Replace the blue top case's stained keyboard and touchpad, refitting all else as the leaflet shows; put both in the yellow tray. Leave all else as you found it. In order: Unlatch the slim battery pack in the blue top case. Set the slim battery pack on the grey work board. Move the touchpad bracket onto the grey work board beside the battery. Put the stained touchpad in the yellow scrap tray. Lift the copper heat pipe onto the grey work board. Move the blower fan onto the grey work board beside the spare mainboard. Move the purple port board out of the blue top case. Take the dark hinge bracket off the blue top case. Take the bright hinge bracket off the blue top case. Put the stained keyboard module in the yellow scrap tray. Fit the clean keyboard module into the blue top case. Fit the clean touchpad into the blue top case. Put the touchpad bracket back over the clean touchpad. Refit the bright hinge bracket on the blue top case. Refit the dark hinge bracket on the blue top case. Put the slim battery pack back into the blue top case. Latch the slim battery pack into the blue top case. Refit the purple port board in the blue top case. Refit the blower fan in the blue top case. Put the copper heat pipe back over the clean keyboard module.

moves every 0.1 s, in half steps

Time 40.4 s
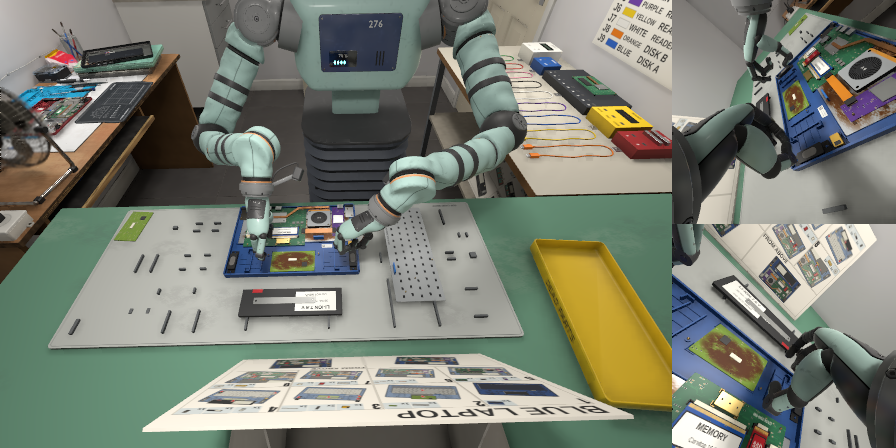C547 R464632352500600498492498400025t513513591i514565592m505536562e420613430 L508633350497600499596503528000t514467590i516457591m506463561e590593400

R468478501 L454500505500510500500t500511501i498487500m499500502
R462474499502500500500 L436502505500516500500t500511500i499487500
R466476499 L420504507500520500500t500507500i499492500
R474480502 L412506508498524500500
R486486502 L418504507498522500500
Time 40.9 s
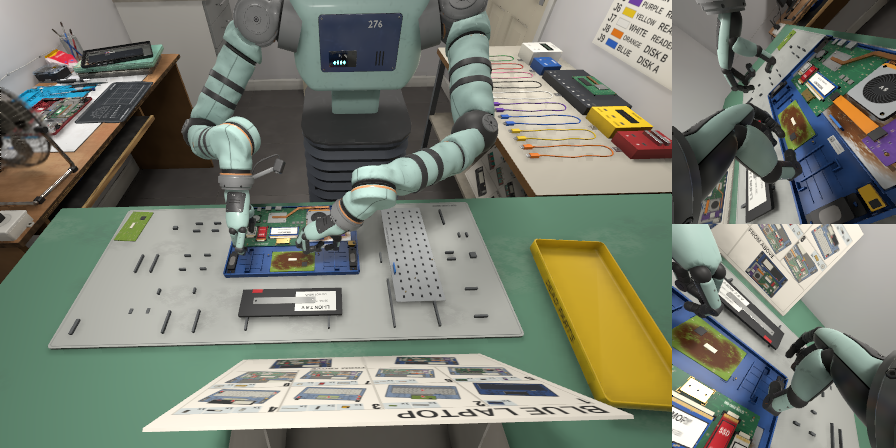C547 R456627352500600499492499400025t513513591i514565592m505536562e415610431 L490635351497600500599503512012t514478590i514443591m505464562e572591397

R496492502 L434502507498518502500
L452500505498512502500
L466498505
L482496504500502500500
hold
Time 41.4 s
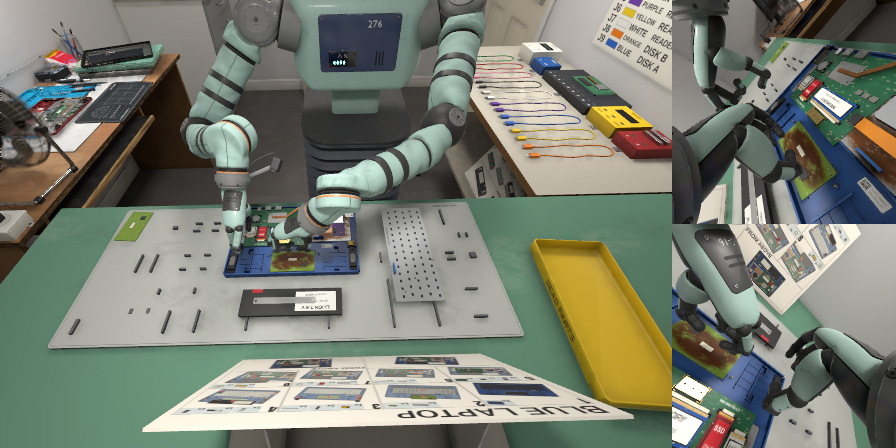C547 R455626352500600499492499400025t513513591i514565592m505536562e414610431 L477636352497600500600503502012t514478590i514443591m505464562e557588397

hold
hold
hold
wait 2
L502512502
L502526502498500500500
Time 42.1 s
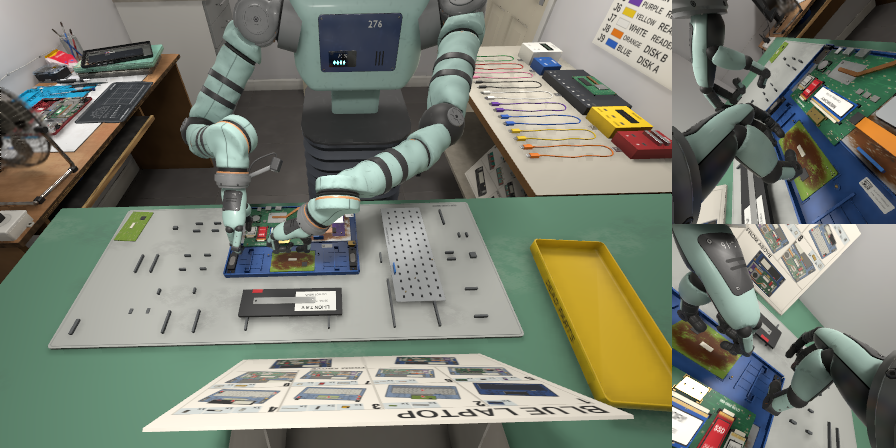C547 R455626352500600499492499400025t513513591i514565592m505536562e414610431 L477637352497600500600503502012t514478590i514443591m505464562e556588398

L504528504
L504524504
L502518504
L502510502
L502502502
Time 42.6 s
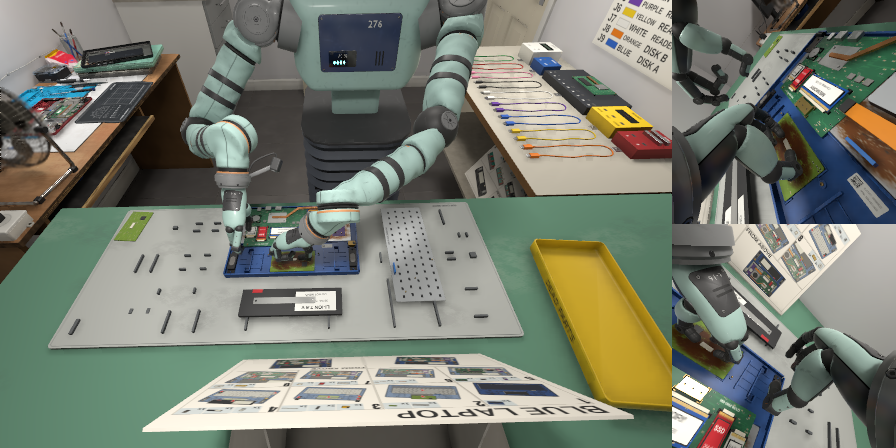C547 R455626352500600499492499400025t513513591i514565592m505536562e414610431 L477644352497600500600503502012t514478590i514443591m505464562e554590399

hold
Li500499500
hold
Lt500498500i500502500
Lt500495500i500504500
hold
Li500504500
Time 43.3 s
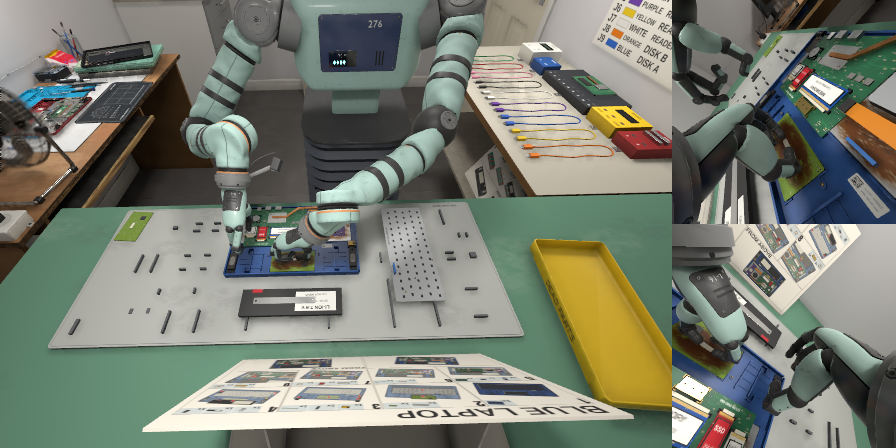C547 R455626352500600499492499400025t513513591i514565592m505536562e414610431 L477644352497600499600503502007t514474590i515446591m505464562e554590399

L504498500i500504501
Lt500503501i501504501
Lt500502500i500501500
Lt500499499i500502499m500500498
Lm501500497
Lt500497499i500503499
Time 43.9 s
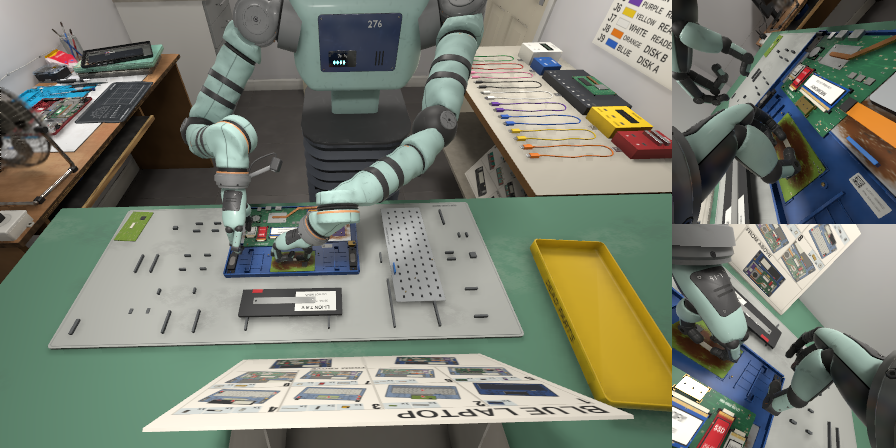C547 R455626352500600499492499400025t513513591i514565592m505536562e414610431 L477644352497600499600503502007t514475590i515448591m505464561e554590399

Lm500500497
Lm500500497
hold
hold
L504496502
L504494502
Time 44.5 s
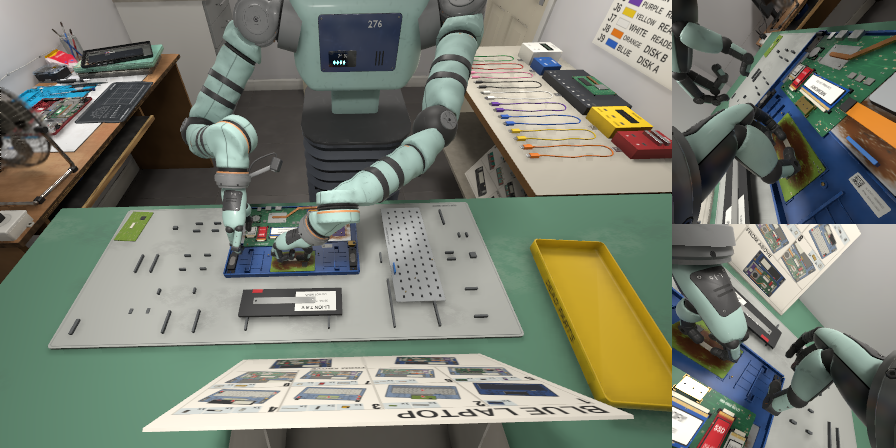C547 R455626352500600499492499400025t513513591i514565592m505536562e414610430 L477644352497600499600503502006t514475590i515448591m506464557e554590399

L504488502m500499499
L504482502
L504472502500498500500
R504498504 L508464502500496500500t500498500
R510502510 L534458503500492502500i500503499
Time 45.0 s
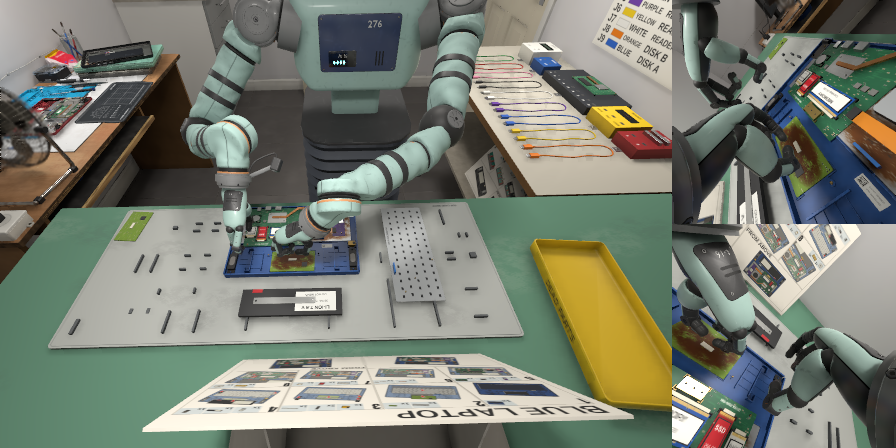C547 R455626353500600499492499400025t513513591i514565592m505536562e414610431 L478637352497600499600503504003t515472589i515451591m505463556e557589398

R520510518500502500500 L564456501500488502500t500498500i500502500
R533518531498504500500 L590470500500482500500t500500501i500501501m500501507
R541522539498506502500 L604488498502478500500t500496501i500503501
R541524539498506502500 L608496498502476500500i500504501
R528514524 L576498499502482500500t500495500i501505500
